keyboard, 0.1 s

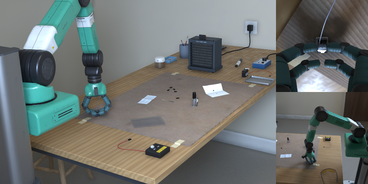R -209 745 1857, 1 100 -5, 99 0 17, 17, tips 18 -16 131, 18 17 130, -18 12 128, -18 -11 128. Camera 752, -1 33 94, 100 4 0

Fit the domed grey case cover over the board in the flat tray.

> f1 s1 i1 x15
